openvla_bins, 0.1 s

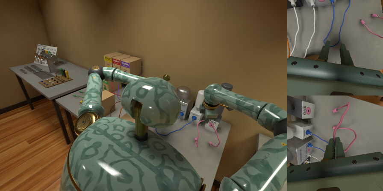R 342 136 773, 14 71 69, -13 70 -70, 5. L 112 80 879, 40 64 65, 47 47 -75, 28. Base. Camera 732, 4 -86 -51

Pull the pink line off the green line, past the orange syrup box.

123 142 122 122 124 127 0 128 128 128 128 128 128 65 128 128 128
